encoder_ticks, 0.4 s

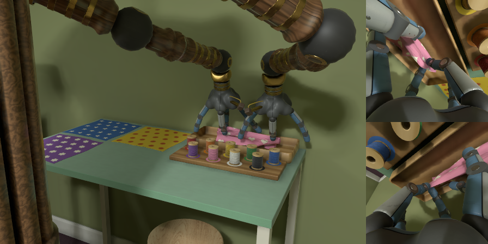R joints 52 64 -97 80 56 -66 23, 803 -360 849, 27 0 -96, 95 19 26, 0, tips 0 0 176, 116 0 177, 0 19 177, -116 0 177. L joints -55 65 82 45 -69 -62 20, 817 -171 845, 27 0 -96, -95 -18 -26, 0, tips 0 9 179, 129 0 171, 0 -10 180, -116 0 177. Torso joints 438. Base. Camera -404 -599 1232, 86 43 -27, 45 -89 0
2643,2781,946,2955,2689,1294,2314,0,0,0,176,116,0,177,0,19,177,-116,0,177,1425,2782,2984,2560,1266,1345,2276,0,0,9,179,129,0,171,0,-10,180,-116,0,177,438,0,0,2048

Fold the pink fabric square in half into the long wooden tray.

2639,2786,938,2949,2719,1270,2307,0,0,10,169,116,0,177,0,1,167,-116,0,177,1431,2786,2990,2551,1266,1315,2273,0,0,-7,169,130,0,170,0,14,164,-116,0,177,438,0,0,2048
